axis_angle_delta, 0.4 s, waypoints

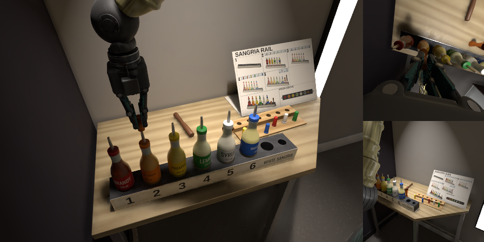R 641 148 305, 1 0 -100, -30 -95 0, 10. Camera 208 276 623, 68 -40 -61, -55 -84 -6

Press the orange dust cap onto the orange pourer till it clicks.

position: 0.1 0.0 -3.2; rotation: 0.85 0.50 -0.16 0.7; gripper: 0.0
